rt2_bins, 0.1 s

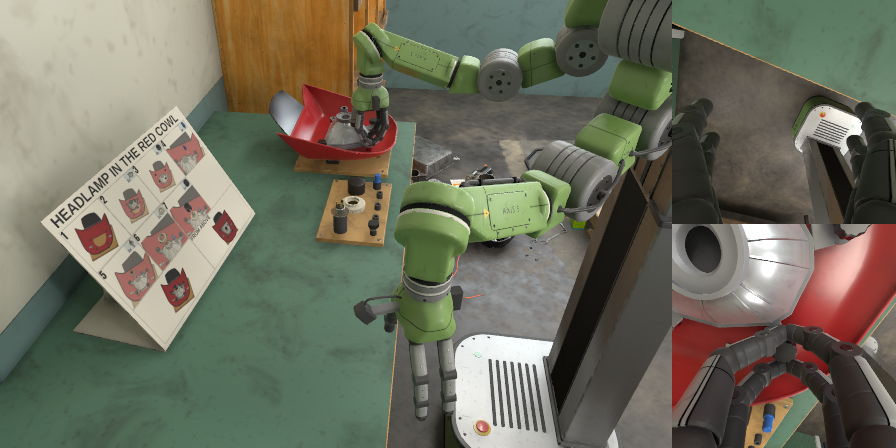R 518 -259 57, 1 0 -100, -90 -44 -1, 0, tips 18 -2 145, 18 6 146, -18 6 146, -18 -3 145. L 362 507 125, 0 0 -100, 36 -93 0, 126, tips 18 74 147, 18 -74 147, -18 -74 147, -18 74 147. Base. Camera 386 979 730, 14 -78 -61, -99 -17 -2

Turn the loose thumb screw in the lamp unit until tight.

0 127 128 128 127 129 85 255 128 128 128 128 128 128 128 128 128 128 128 128 128 128 128 128 128 128 0 128 128 128 128 128 128 128 128 128 128 128 128 128 128 128
